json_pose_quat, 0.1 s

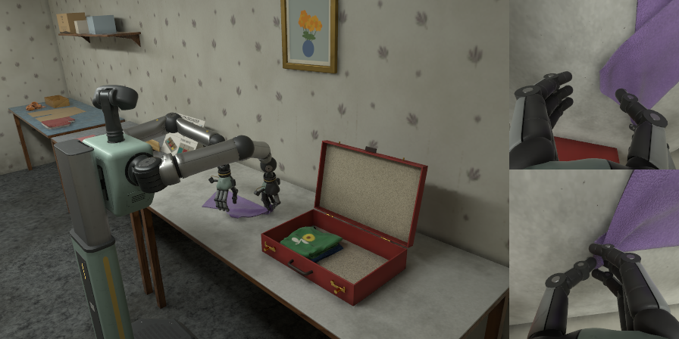R 678 -212 46, 14 9 -99, -2 100 9, 1, tips 0 -5 143, 23 2 145, 0 13 149, -23 2 145. L 502 -99 81, 1 -7 -100, 97 26 -1, 65, tips 0 42 145, 23 -41 146, 0 -41 147, -23 -41 146. Base. Camera -530 -1569 949, 59 72 -36, 76 -65 -6
{"right": {"position": [0.678, -0.212, 0.046], "rotation": [0.070, -0.009, 0.997, 0.045], "gripper": 0.001, "thumb": [0.000, -0.005, 0.143], "index": [0.023, 0.002, 0.145], "middle": [0.000, 0.013, 0.149], "ring": [-0.023, 0.002, 0.145]}, "left": {"position": [0.502, -0.099, 0.081], "rotation": [0.026, 0.608, 0.793, -0.024], "gripper": 0.065, "thumb": [0.000, 0.042, 0.145], "index": [0.023, -0.041, 0.146], "middle": [0.000, -0.041, 0.147], "ring": [-0.023, -0.041, 0.146]}, "base": [0.000, 0.000, 0.000]}

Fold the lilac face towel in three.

{"right": {"rotation": [0.070, -0.009, 0.997, 0.044], "gripper": 0.000, "thumb": [0.000, 0.001, 0.140], "middle": [0.000, 0.002, 0.144], "ring": [-0.023, 0.001, 0.145]}, "left": {"position": [0.500, -0.102, 0.078], "rotation": [0.029, 0.602, 0.798, -0.026], "gripper": 0.066, "thumb": [0.000, 0.043, 0.145], "middle": [0.000, -0.041, 0.146]}}
